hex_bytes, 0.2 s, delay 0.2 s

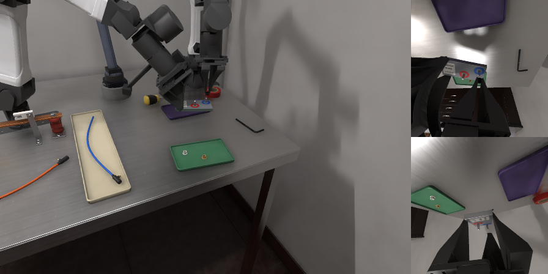R -58 336 648, 64 77 7, -13 1 99, 51. L 21 303 675, 3 95 -31, 99 1 13, 8. Camera 425, 3 57 82, 100 -5 0

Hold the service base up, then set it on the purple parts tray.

8008008008008008007388037FF807800800800F52
